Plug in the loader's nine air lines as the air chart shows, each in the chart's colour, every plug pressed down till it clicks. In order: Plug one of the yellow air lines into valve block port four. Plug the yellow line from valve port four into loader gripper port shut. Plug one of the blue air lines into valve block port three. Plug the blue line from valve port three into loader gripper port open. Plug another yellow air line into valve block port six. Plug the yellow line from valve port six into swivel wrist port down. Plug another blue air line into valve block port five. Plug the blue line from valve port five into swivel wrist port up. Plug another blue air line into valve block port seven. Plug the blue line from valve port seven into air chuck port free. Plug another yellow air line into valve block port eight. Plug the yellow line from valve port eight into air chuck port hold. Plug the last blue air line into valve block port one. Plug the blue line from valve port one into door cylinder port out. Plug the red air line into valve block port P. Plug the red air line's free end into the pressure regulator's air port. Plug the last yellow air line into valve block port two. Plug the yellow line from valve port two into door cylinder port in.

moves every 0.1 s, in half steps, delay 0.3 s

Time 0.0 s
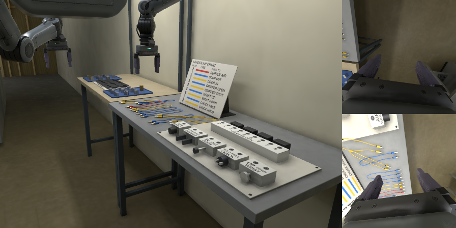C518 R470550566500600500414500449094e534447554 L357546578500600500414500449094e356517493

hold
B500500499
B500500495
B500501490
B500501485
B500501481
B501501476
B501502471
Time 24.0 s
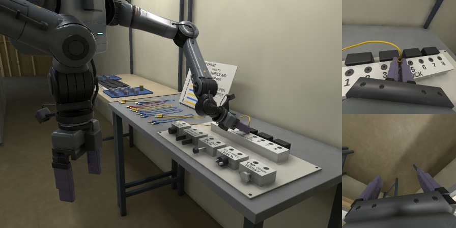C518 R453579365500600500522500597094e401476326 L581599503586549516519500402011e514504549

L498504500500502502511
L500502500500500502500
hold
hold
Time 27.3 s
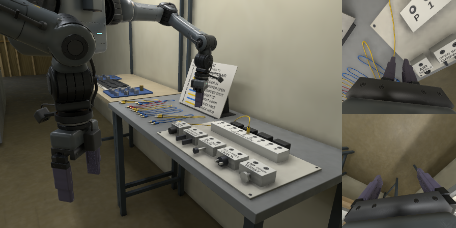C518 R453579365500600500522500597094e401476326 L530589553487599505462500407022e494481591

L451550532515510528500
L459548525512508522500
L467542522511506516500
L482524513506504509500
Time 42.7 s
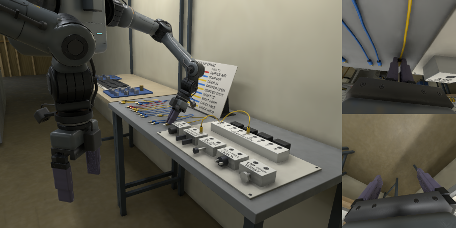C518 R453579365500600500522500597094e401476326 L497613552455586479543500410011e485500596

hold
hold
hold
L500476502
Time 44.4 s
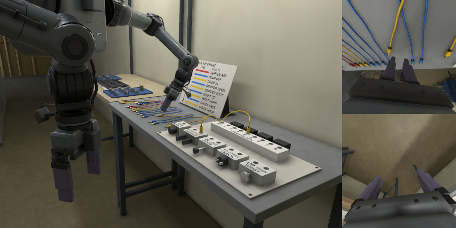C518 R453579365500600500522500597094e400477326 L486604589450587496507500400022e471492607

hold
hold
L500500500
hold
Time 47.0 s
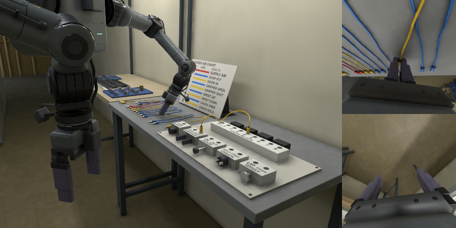C518 R453579365500600500522500597094e400477326 L486608590452588497508501400011e471493607

L516498459502470489500
L514500461503472491500
L511510468503478493500
L512522474501482494500
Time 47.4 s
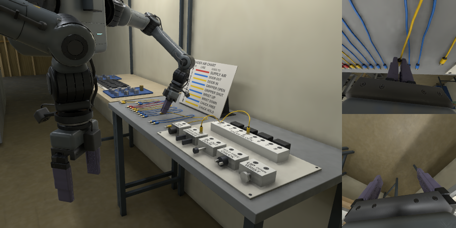C518 R453579365500600500522500597094e400476326 L489606582460591488529500404011e468491608

L509530478501486494500
L506530485501488496511
L503520491e513502494
L502506498
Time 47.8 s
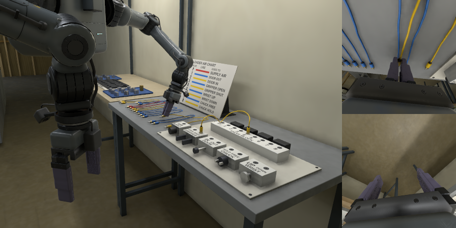C518 R453579365500600500522500597094e401476326 L492609575467593484544500410011e468492608

hold
hold
hold
hold
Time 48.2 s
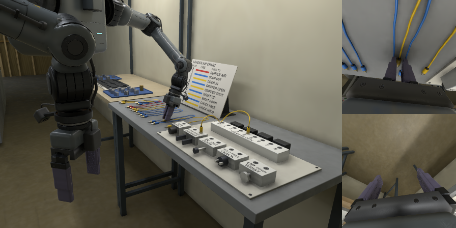C518 R453579365500600500522500597094e401476326 L493613573469593483548500412022e470492607

L498474500
L489452498498500502500
L460456490496500511500
L430474483491500518500
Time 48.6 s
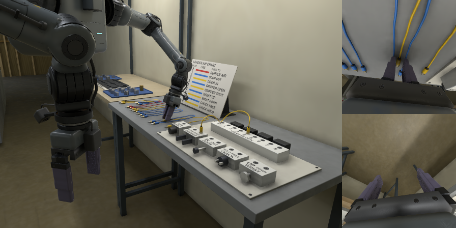C518 R453579365500600500522500597094e401476326 L492612573469593483548500412022e469491608

L428490479489502518500
L441498485492502515500
L466500491495500509500
hold
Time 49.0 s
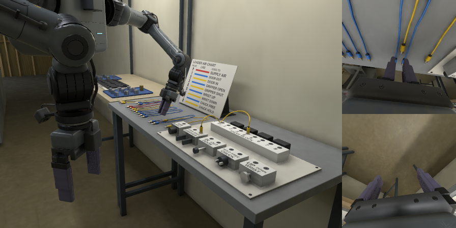C518 R453579365500600500522500597094e401476326 L482604571461590479548500412022e464489610

hold
hold
hold
hold
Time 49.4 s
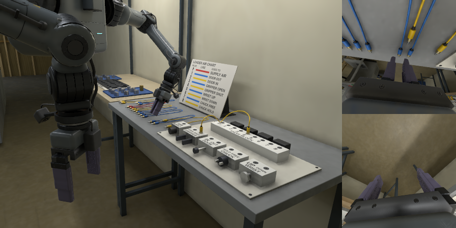C518 R453579365500600500522500597094e401476326 L476604569456587476547500412022e463489610

hold
L500514500
L500528500
L500532498
L500530500
L500530500
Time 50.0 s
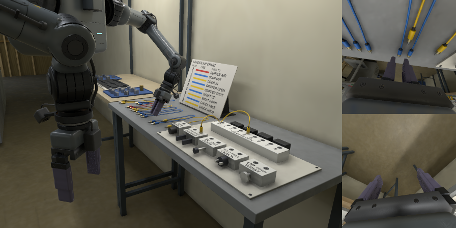C518 R453579365500600500522500597094e401476326 L476606569456587476547500412022e465490610

L500526500
L498514500
L500504500
L500504500500502500478
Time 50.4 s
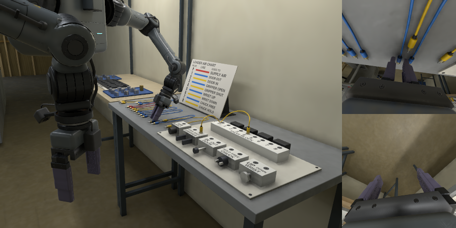C518 R453579365500600500522500597094e401476326 L476613569456587476547500412022e468493608

hold
L500504500500500500500
hold
hold
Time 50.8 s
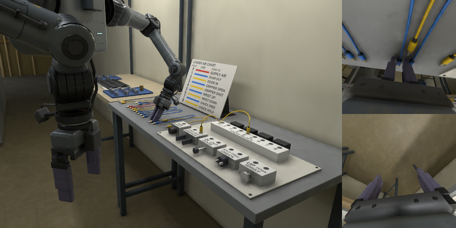C518 R453579365500600500522500597094e401476326 L476613569455586476547500411022e469494608

hold
hold
hold
hold
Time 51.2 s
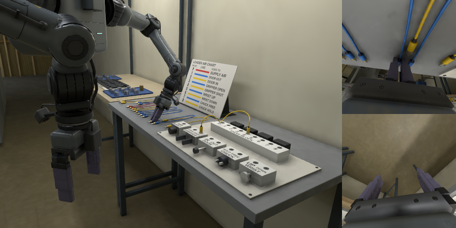C518 R453579365500600500522500597094e401476326 L476613569455586476547500412011e469494608

hold
L516480497505502491500
L534454496509506482500
L548434498513508478500
L556432497512510474500
L562442494512512472500
L565454489513514469500
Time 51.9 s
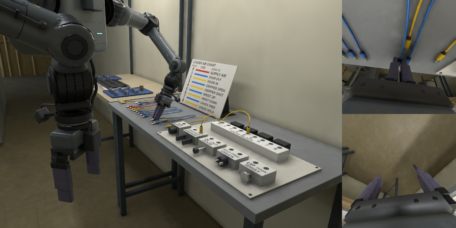C518 R453579365500600500522500597094e401476326 L481607568463591482544500410011e464489610

L569466487513514469500
L571476486511514468500
L570480484509514468500
L570480484509514468500
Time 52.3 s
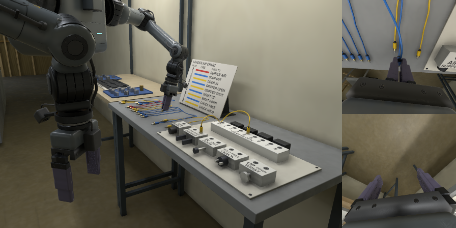C518 R453579365500600500522500597094e401476326 L495595567483598494535500406011e461486611

L574478482509516466500
L574478480509516466500
L575476476507516466500
L576474471505516467500
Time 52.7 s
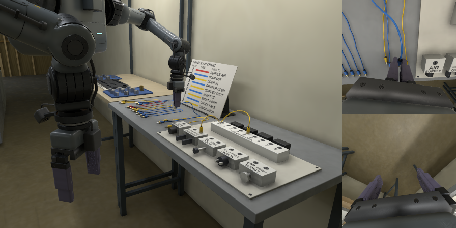C518 R453579365500600500522500597094e401476326 L511590564507600502525500403011e463486611

L577474465503518467500
L578472457503520467500
L579470451501520469500
L580470444499522470500e526502488
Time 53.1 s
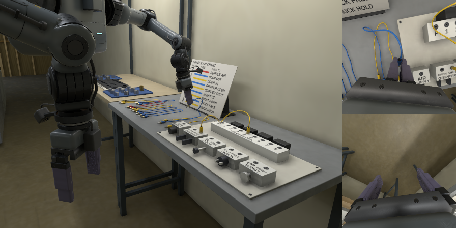C518 R453579365500600500522500597094e401476326 L527585558532595504513500401011e466487609

L579468438499522470500
L580466430497522470500
L575474423495522470500
L574480417495522468500
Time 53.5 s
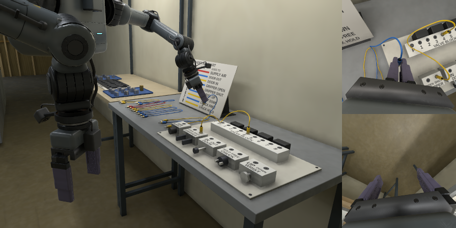C518 R453579365500600500522500597094e400476326 L545578547553585498497500400011e472488607

L569488416495522468500
L565498414493520469500
L556520424492518473500
L544540436492514477500
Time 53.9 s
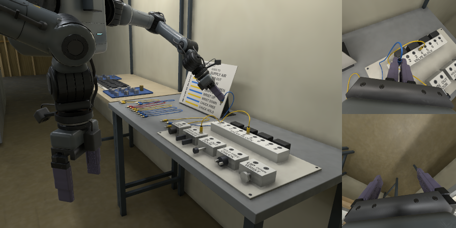C518 R453579365500600500522500597094e401476326 L562573530569571486480500402011e480492601

L529560455493510483500
L516572473496506488500
L508570487497504492500e520540464
L505558491497502494500e517530469
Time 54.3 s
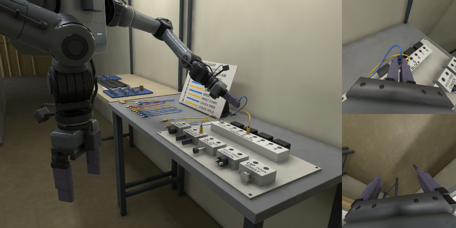C518 R453579365500600500522500597094e401476326 L574578514579556474469500405011e489502593

L503534495
hold
hold
hold
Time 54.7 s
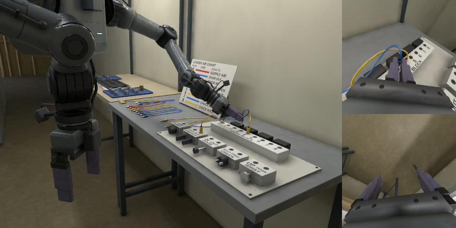C518 R453579365500600500522500597094e401476326 L576592511581551471467500406011e493509586

hold
hold
hold
hold
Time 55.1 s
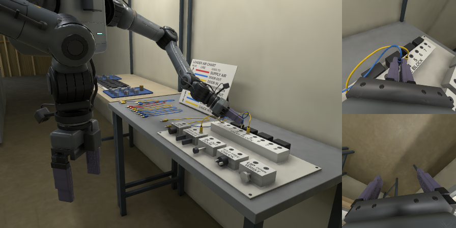C518 R453579365500600500522500597094e401476326 L576592511581551471467500406011e493509586

L500506500
L500512500
L500516500
L500514500
L498516500
L498518500
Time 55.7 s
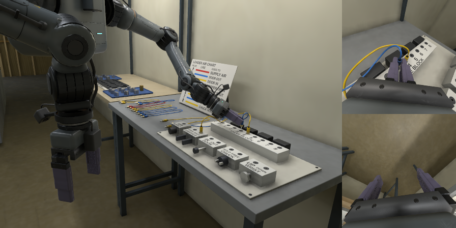C518 R453579365500600500522500597094e401476326 L576594511581551471467500406011e493510585

L496518501
L496522501503500504500
L494526501
L492530503
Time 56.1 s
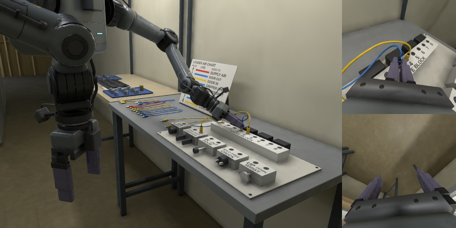C518 R453579365500600500522500597094e401476326 L576597511582550471467500406011e493512584

L490530504
hold
hold
L496512503503500504500
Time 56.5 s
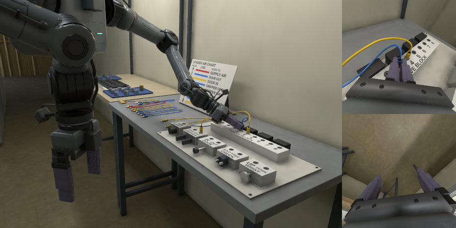C518 R453579365500600500522500597094e401476326 L576599511582549471467500406011e493513583

L498504500500500502511
L500502500500500500500
hold
hold
hold
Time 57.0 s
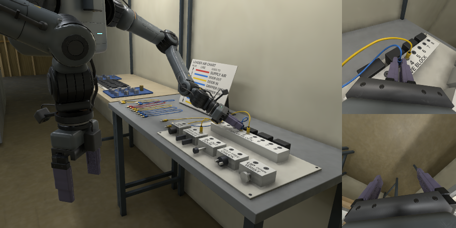C518 R453579365500600500522500597094e401476326 L576599511582549471467500406011e493513583

hold
hold
L479486509
L456470517500500502500
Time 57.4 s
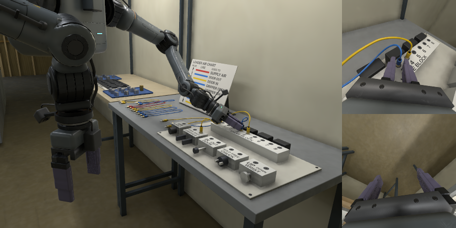C518 R453579365500600500522500597094e401476326 L576599511582549471467500406022e493513583

L447458525503502508500
L450448526507504515500
L451436532510504523500
L449434537511506529500
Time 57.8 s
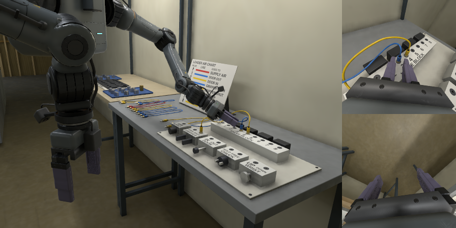C518 R453579365500600500522500597094e401476326 L568593515581552471466500406022e489508590

L452450540511506533500
L453472544514506534500
L453490546516506534500
L453502546516504536500
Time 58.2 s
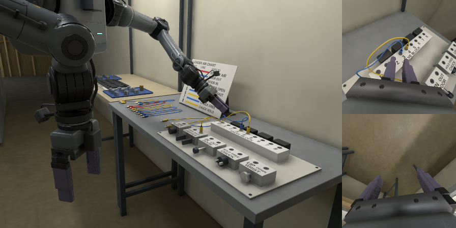C518 R453579365500600500522500597094e401476326 L557581522568568473463500407022e479494602

L453508546516504536500
L452510542516504534500
L448514543516502534500
L448514541516502536500
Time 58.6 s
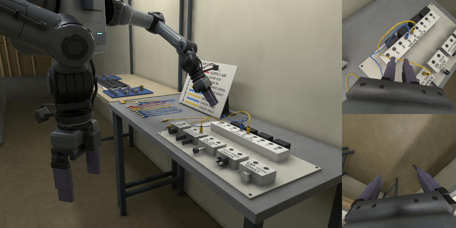C518 R453579365500600500522500597094e401476326 L547580532547586479459500409022e476489605

L448516539516502536500e522488488
L445518537516502534500e524494484
L445522535518502534500
L443526536518500536500
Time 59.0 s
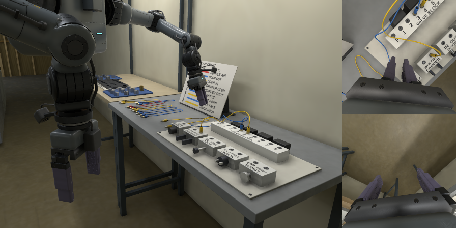C518 R453579365500600500522500597094e401476326 L535583541523597489457500410022e478487604

L445524533518500534500
L445526535518500534500
L445532535516500534500
L446536531516500534500e534508472
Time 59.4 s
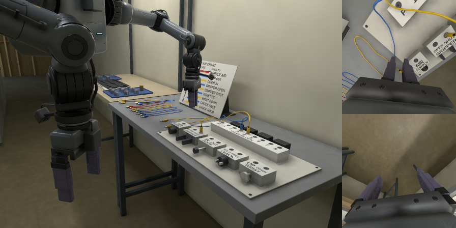C518 R453579365500600500522500597094e401476326 L523588548499600501456500410022e483488600

L450544530515500530500e541506465
L458550527514500526500e542510461
L465548524512500522500e538516461
L473540519509500519500e527516469
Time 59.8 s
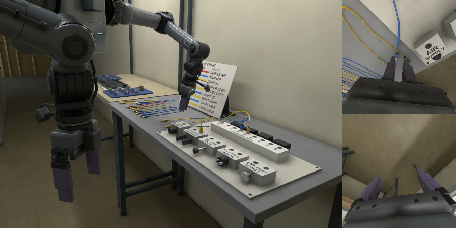C518 R453579365500600500522500597094e401476326 L511596555474596512456500410022e490490594

L486524510
hold
hold
hold
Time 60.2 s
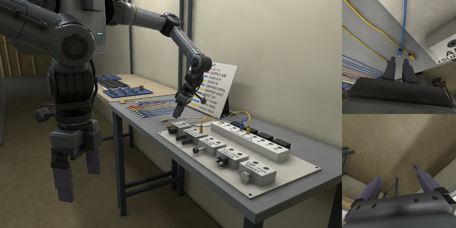C518 R453579365500600500522500597094e401476326 L505604559462591518456500410022e496493588

hold
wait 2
L488520504
L479540509
L481544507500502502500
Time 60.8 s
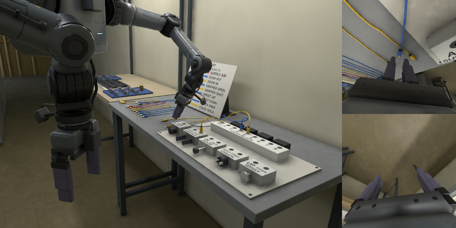C518 R453579365500600500522500597094e401476326 L505604559462591518456500410022e496493588

L494536501
L499520496
L499506494
L509500490
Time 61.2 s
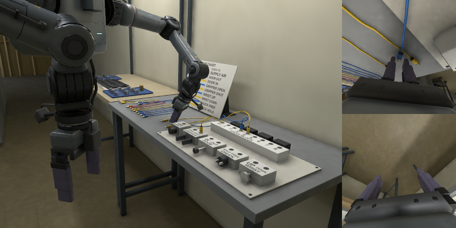C518 R453579365500600500522500597094e401476326 L502613560461590519456500410022e496498587

L520500489
L517500491
hold
hold
